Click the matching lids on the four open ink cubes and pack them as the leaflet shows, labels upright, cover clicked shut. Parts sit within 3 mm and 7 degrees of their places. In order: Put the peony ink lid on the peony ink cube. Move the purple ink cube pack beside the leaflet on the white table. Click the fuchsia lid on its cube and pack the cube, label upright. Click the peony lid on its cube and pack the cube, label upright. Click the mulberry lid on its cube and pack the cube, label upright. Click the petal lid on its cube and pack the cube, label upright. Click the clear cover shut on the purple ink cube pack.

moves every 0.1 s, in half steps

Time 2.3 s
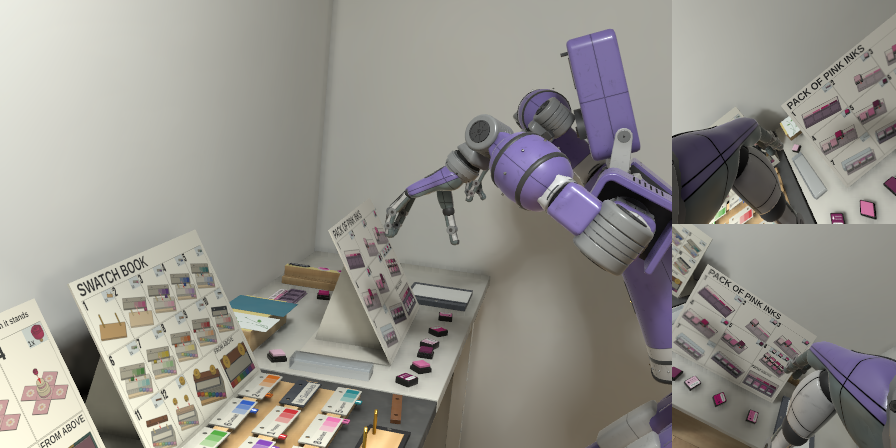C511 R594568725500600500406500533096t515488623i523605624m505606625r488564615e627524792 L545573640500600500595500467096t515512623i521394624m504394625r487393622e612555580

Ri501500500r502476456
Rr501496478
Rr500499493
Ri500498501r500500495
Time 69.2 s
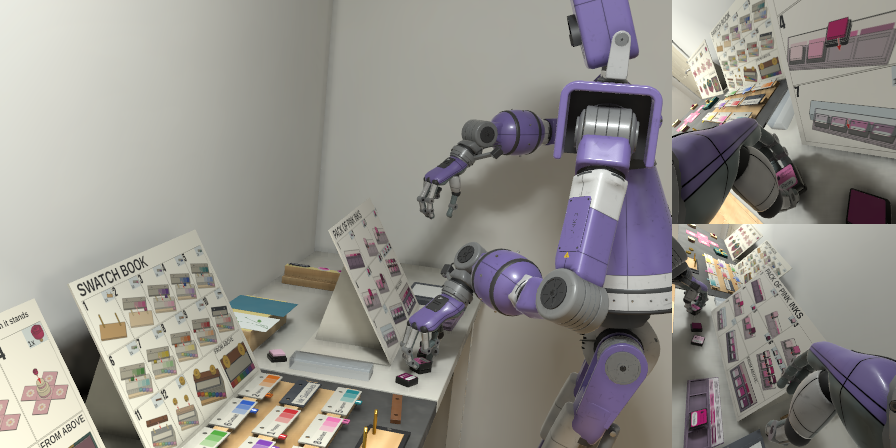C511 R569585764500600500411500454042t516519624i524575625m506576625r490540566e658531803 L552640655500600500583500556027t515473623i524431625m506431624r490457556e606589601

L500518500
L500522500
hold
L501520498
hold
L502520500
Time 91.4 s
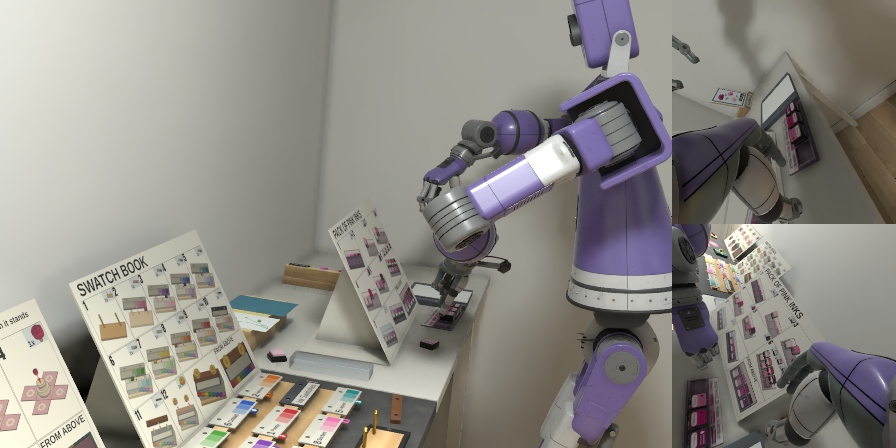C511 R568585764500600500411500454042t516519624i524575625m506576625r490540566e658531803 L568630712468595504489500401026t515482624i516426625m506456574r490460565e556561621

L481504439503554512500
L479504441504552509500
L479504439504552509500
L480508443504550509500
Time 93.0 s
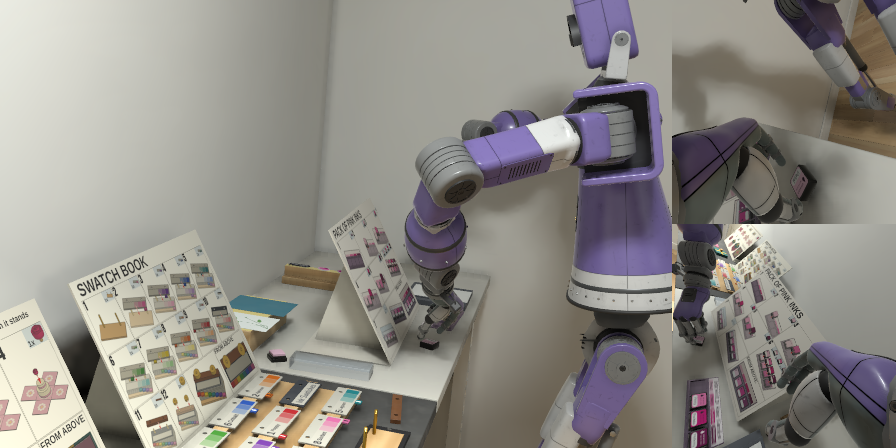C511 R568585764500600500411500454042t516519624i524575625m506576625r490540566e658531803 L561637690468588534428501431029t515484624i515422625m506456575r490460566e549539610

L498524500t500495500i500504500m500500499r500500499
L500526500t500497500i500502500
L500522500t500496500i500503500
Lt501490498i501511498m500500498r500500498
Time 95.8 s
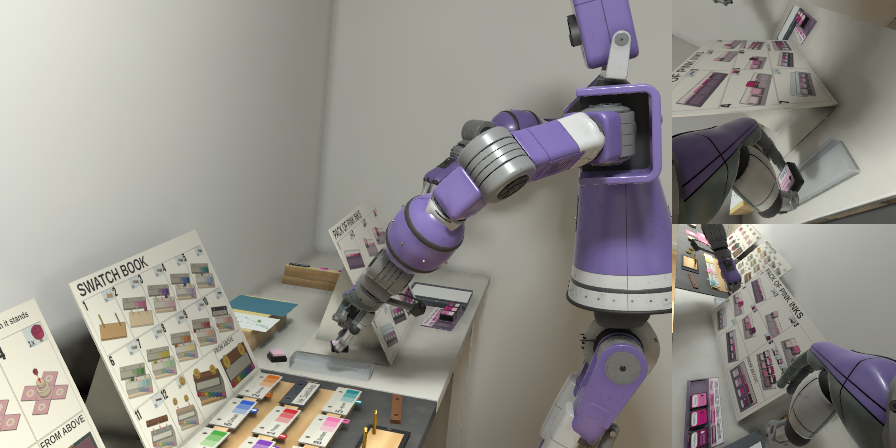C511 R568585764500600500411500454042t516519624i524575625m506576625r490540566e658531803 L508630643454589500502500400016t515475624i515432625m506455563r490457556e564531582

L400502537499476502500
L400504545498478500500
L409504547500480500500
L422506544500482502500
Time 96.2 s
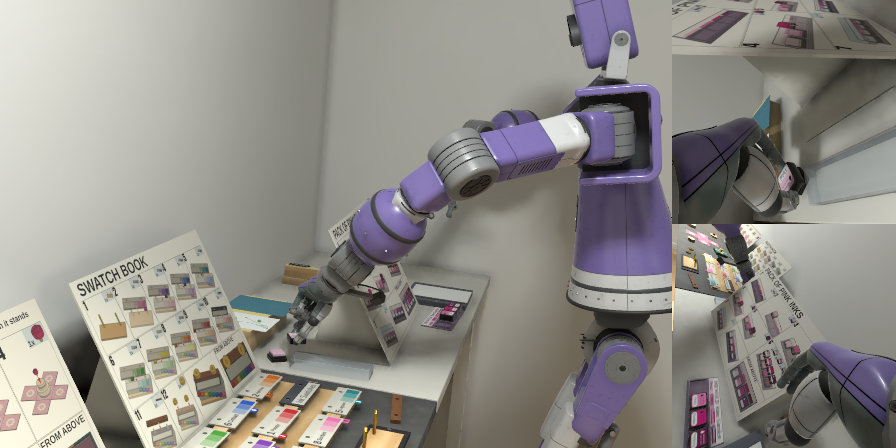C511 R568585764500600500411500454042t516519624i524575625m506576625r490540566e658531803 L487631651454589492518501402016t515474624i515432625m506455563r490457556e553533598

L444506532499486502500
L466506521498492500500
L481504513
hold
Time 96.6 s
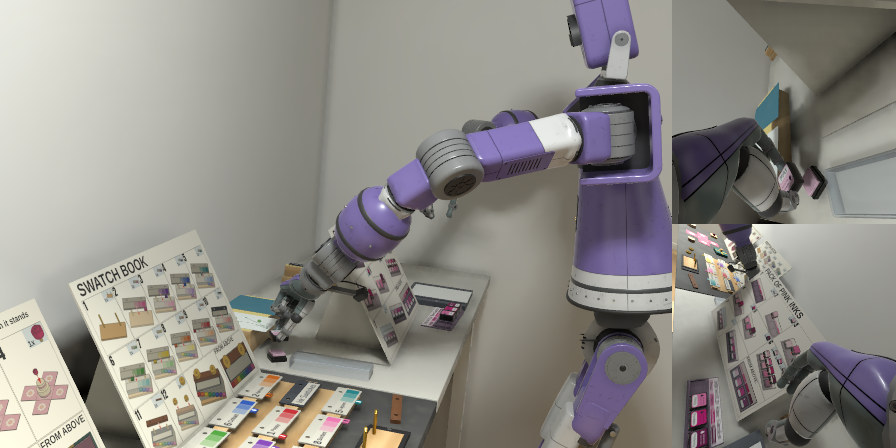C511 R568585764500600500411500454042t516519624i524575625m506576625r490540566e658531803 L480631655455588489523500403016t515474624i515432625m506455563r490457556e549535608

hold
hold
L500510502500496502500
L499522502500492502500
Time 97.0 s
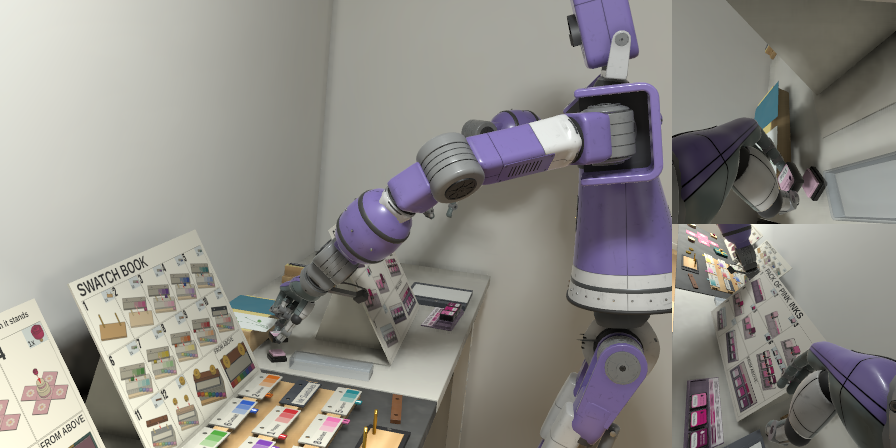C511 R568585764500600500411500454042t516519624i524575625m506576625r490540566e658531803 L480633656454588488525500403016t515474624i515432625m506455563r490457556e549537608

L498528499
L498526500
L500524502
L502520501
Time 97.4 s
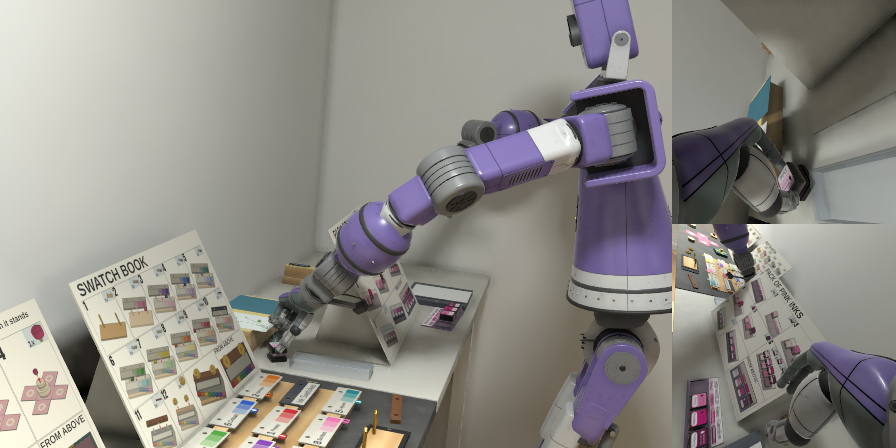C511 R568585764500600500411500454042t516519624i524575625m506576625r490540566e658531803 L480638656454588488526500403016t515474624i515432625m506455563r490457556e550542610

L500514498
L500512498
L500510500
L500510500
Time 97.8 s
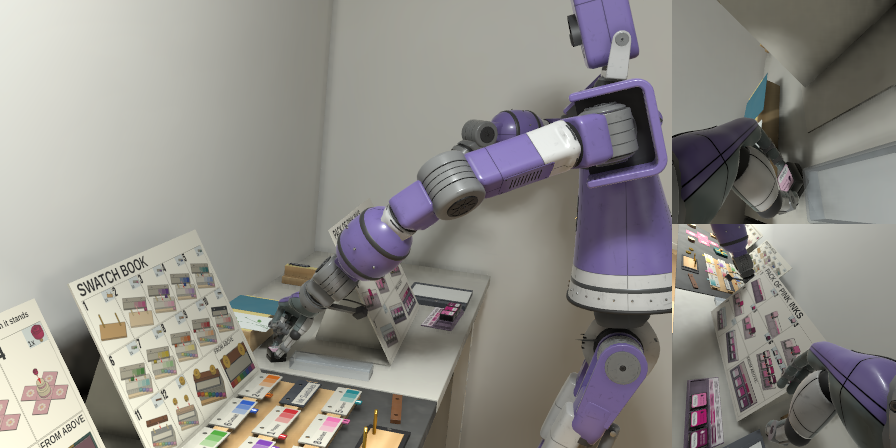C511 R569585764500600500411500454042t516519624i524575625m506576625r490540566e658531803 L480640656454588488526500404016t514474624i515432625m506455563r490457556e551545611

L500506500
hold
hold
L500506500t502476493i504524492
L500508500t504464486i506535485
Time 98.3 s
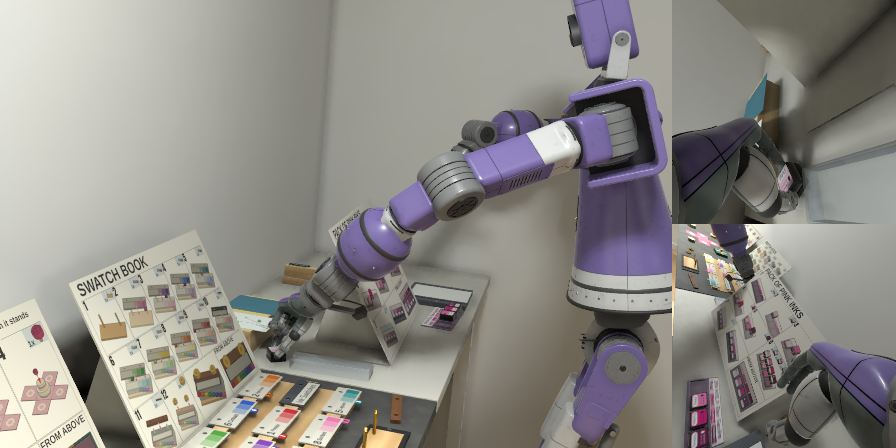C511 R569585764500600500411500454042t516519624i524575625m506576625r490540566e658531803 L480641656454588488526500404015t513474624i515432625m506455563r490457556e551545611

L502510500t505462484i507537483
L502514500
L502518500500500498500t507462484
L502520500
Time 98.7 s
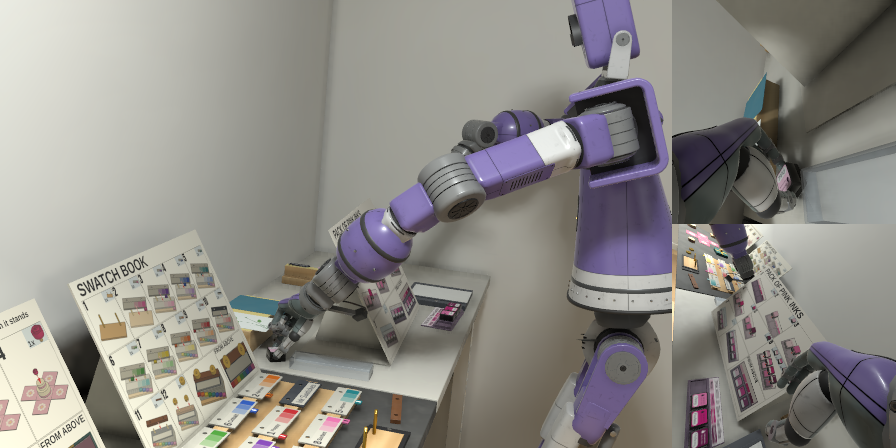C511 R569585764500600500411500454042t516519624i524575625m506576625r490540566e658531803 L480641656454588488527501404015t511474624i515433625m506455563r490457556e551546612

L501520498
L501520498
hold
L501520498
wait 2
L501510498t508466487i506532487
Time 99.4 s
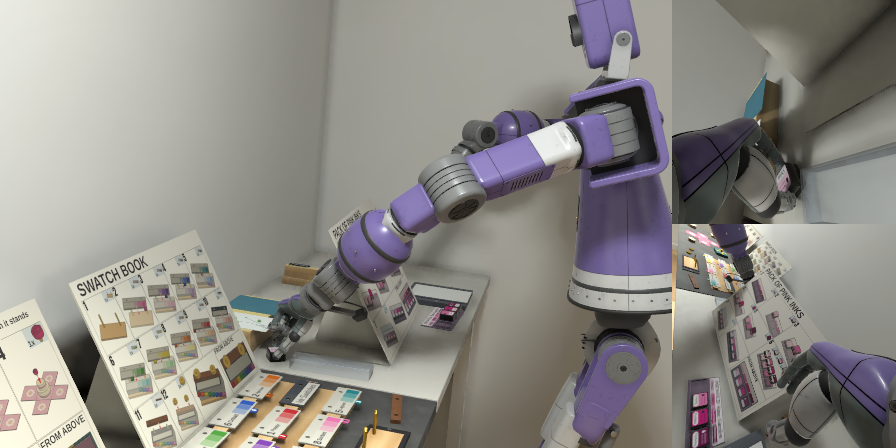C511 R569585764500600500411500454042t516519624i524575625m506576625r490540566e658532803 L480641656454588488527501404015t511474624i515433625m506455563r490457556e551546612

L501500498t507470489i505528489
L500492498t506473491i504526491
L501484498t505474492i504524492
L500472500t504476492i504523492
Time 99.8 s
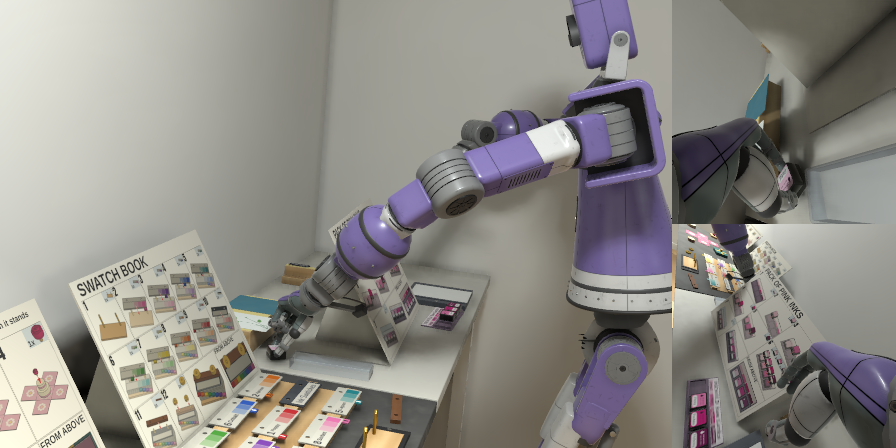C511 R568585764500600500411500454042t516519624i524575625m506576625r490540566e658531803 L480639656454588488526500404015t513474624i515433625m506455563r490457556e551544610

L500468500t503477493i504522493
L500472500
L502478500t503478494i504521493
L502488500i503521493
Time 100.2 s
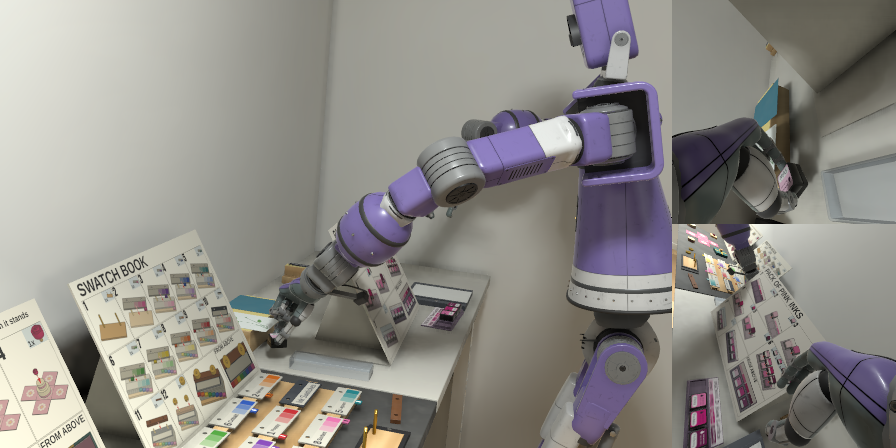C511 R568585764500600500411500454042t516519624i524575625m506576625r490540566e658531803 L480633656454588488526500404016t512475624i517433625m506455563r490457556e550538608

hold
Lt503479494i501520494
hold
hold
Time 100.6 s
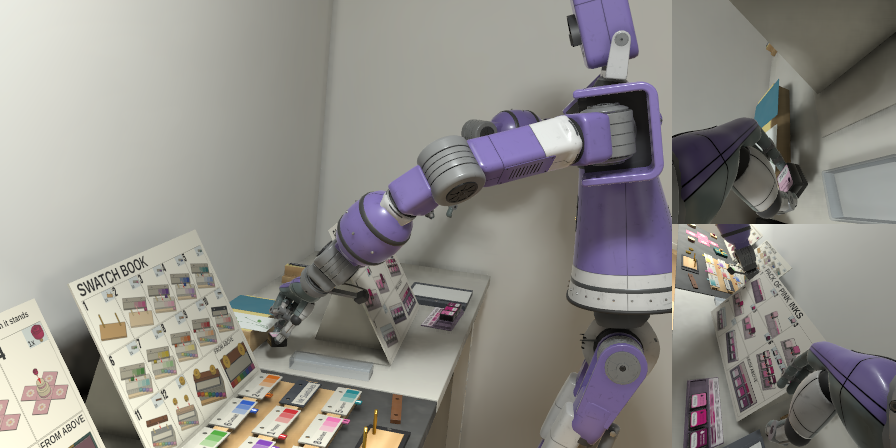C511 R568585764500600500411500454042t516519624i524575625m506576625r490540566e658531803 L480633656454588488526500404016t512475624i515432625m506455563r490457556e550538608

hold
hold
L509500494500498500500
L519498487500496500500
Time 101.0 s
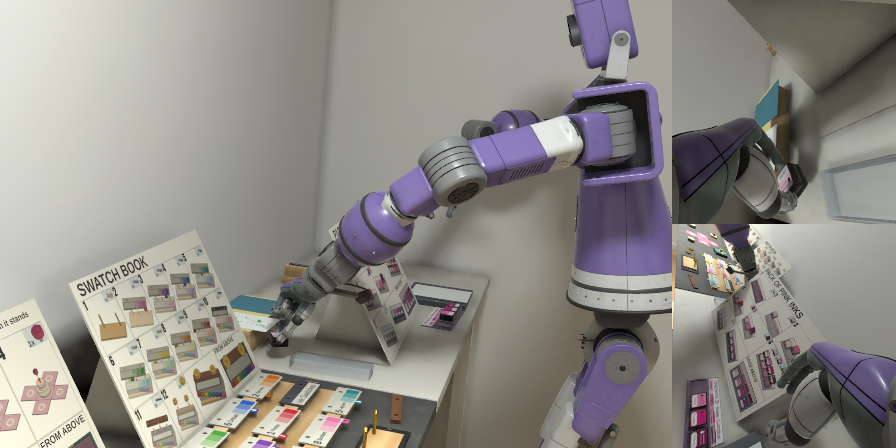C511 R568585764500600500411500454042t516519624i524575625m506576625r490540566e658531803 L481633655455588487527500404016t512475624i515432625m506455563r490457556e550538607

L539496474500492500500
L557494463500486498500
L569490452500484500500
L581490445500484500500
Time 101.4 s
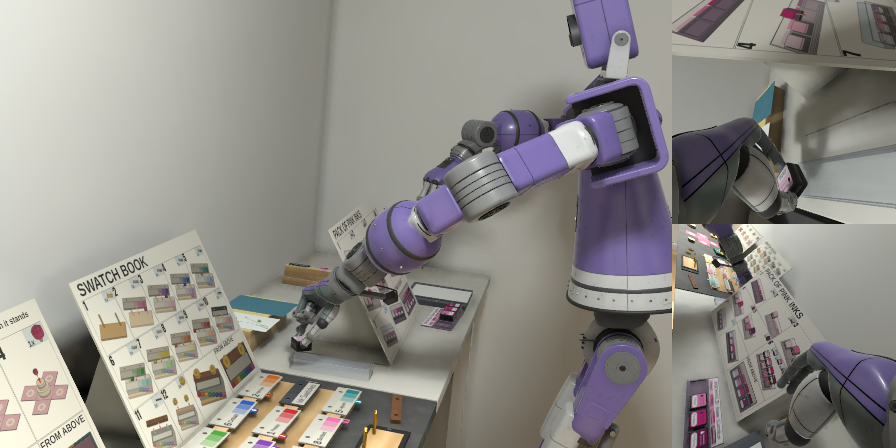C511 R568585764500600500411500454042t516519624i524575625m506576625r490540566e658531803 L494631646456588483537500407016t512475624i515432625m506455563r490457556e560541591

L585492442500490500500
L589494443500494500500
L592500447500504500500
L593506452500516500500
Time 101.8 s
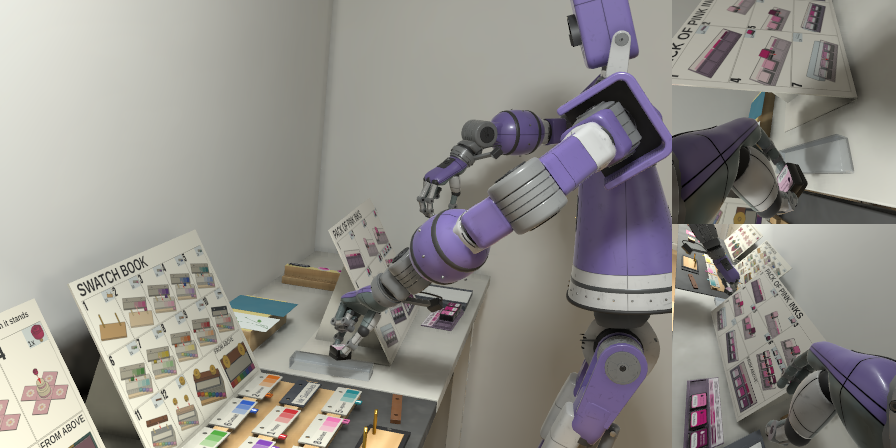C511 R568585764500600500411500454042t516519624i524575625m506576625r490540566e658531803 L514630634456588482538500407016t512475624i515432625m506455563r490457556e575541574

L595516460502534500500
L597522474500554500500t502480494
L587524503500568498500
L577522530501574498500
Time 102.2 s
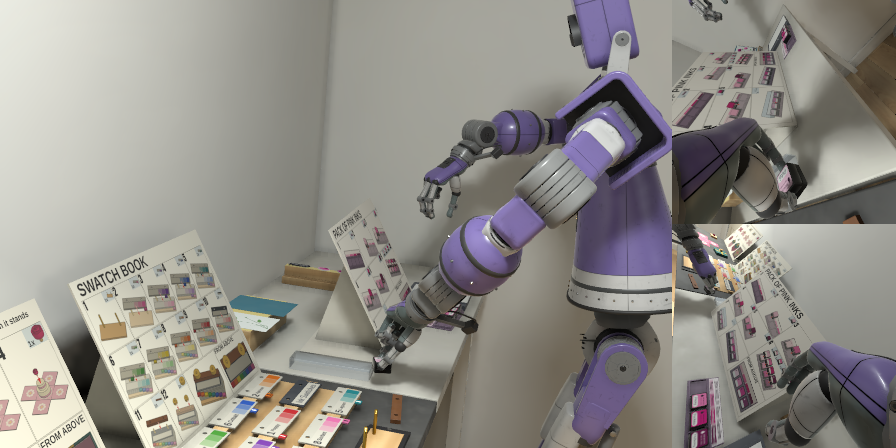C511 R569585764500600500411500454042t516519624i524575625m506576625r490540566e658531803 L533634633453588501497500400016t511474624i515432625m506455563r490457556e583536568

L567516556502578500500
L561510572500576498500
L552504584498572499500
L544500588498568499500e429498563
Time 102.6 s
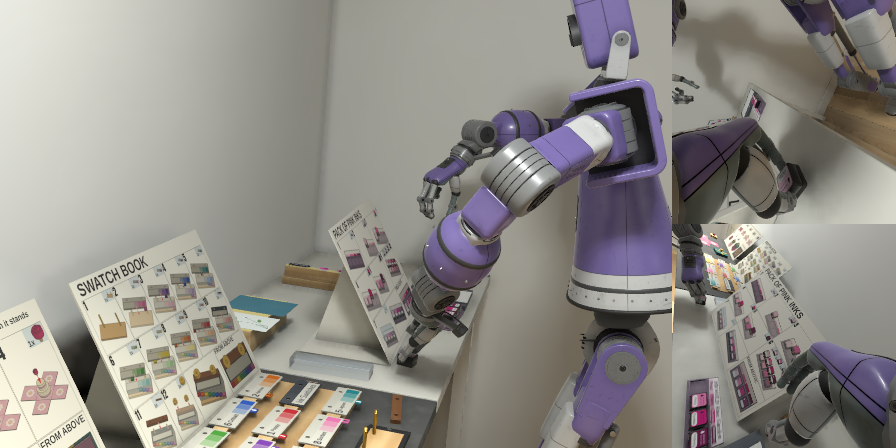C511 R568585764500600500411500454042t516519624i524575625m506576625r490540566e658531803 L545635647458588523452500413016t511474624i515432625m506455563r490457556e572534575

L539496593500564498500e429500571
L537492592500558498500
L535492594500556500500
L532490595500552500500e444504592
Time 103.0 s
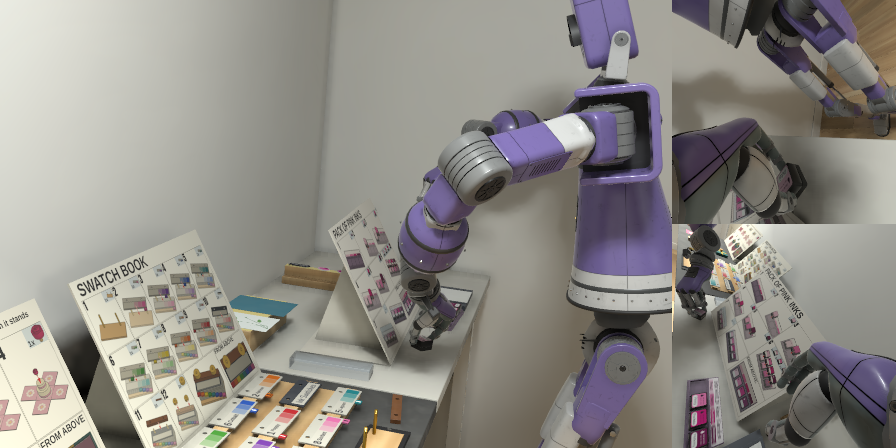C511 R568585764500600500411500454042t516519624i524575625m506576625r490540566e658531803 L554634668473588539418500443016t511474624i515432625m506455563r490457556e557534592

L532492597500550500500e450506599
L532490597500550500500e456504606
L530490598500548500500
L528490598500546500500
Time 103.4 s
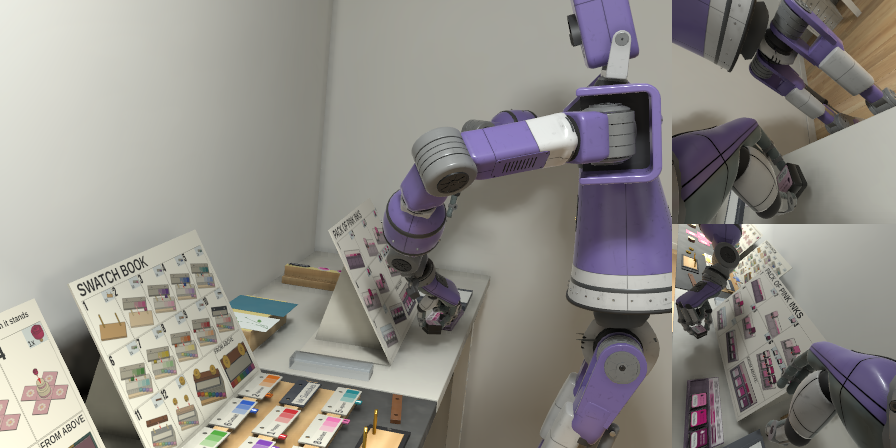C511 R568585764500600500411500454042t516519624i524575625m506576625r490540566e658531803 L562631692491588547402500481016t511474624i515432625m506455563r490457556e547535614

L531494600500548500500
L530494598500546500500
L530496596498544500500
L528498598500544500500
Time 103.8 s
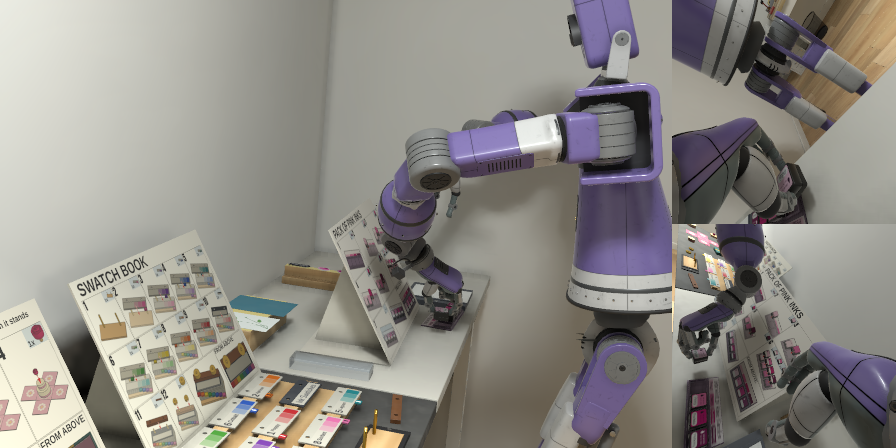C511 R568585764500600500411500454042t516519624i524575625m506576625r490540566e658531803 L569631713508588546401500516016t511474624i515432625m506455563r490457556e546538640

L523504585500538500500e528542596
L519510568500530500500e532550572
L513516544500518500500e527538553
L506516525500510502500e519522535
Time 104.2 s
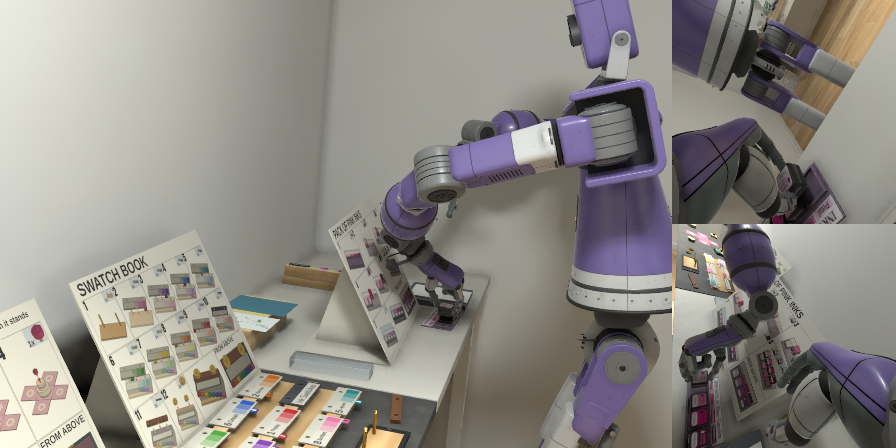C511 R568585764500600500411500454042t516519624i524575625m506576625r490540566e658531803 L573633726517588544406501535016t511474624i515432625m506455563r490457556e552547657

L502510510
L501504504
hold
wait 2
L498510499
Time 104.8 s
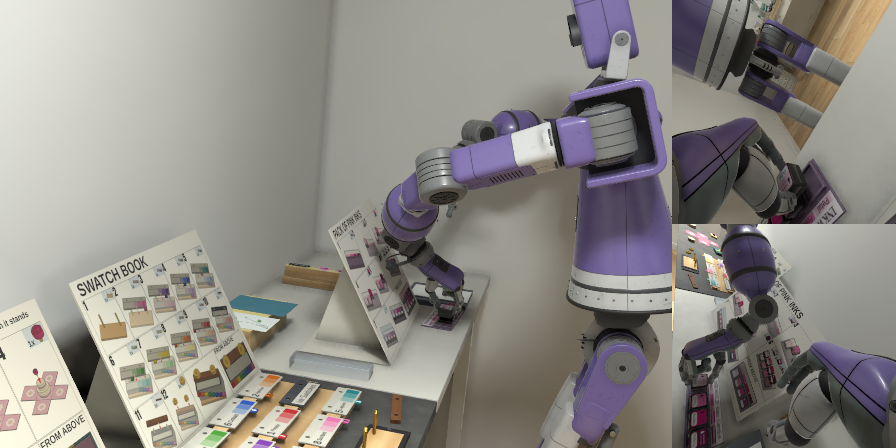C511 R568585764500600500411500454042t516519624i524575625m506576625r490540566e658531803 L573634727517588544407500536016t511474624i515432625m506455563r490457556e553548659

L497520497
L500524498
L500520500
L500516500
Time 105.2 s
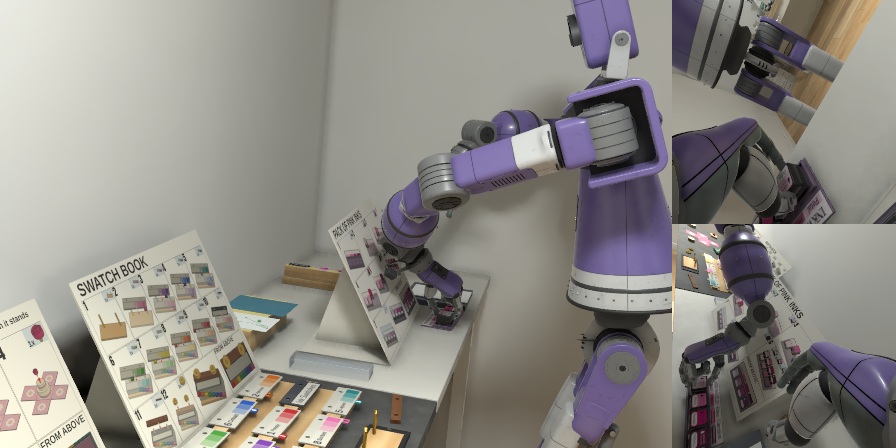C511 R568585764500600500411500454042t516519624i524575625m506576625r490540566e658531803 L572638727517588544407500536016t511474624i515432625m506455563r490457556e555551660

L500512498
L500510500
L500508500
hold
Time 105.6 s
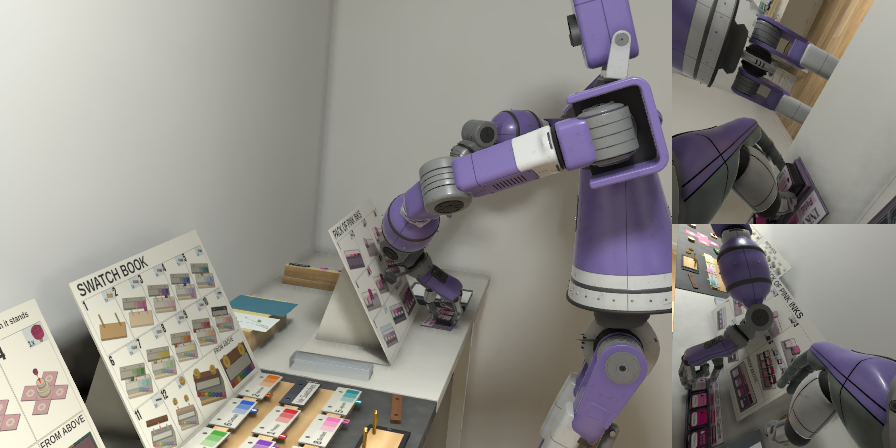C511 R568585764500600500411500454042t516519624i524575625m506576625r490540566e658531803 L572640726517588544407500536016t511475624i515432625m506455563r490457556e556553661

hold
Lt501490498i502511498
Lt500499500i500500501
Lt500501500i500499500
Lt500501500i500498500
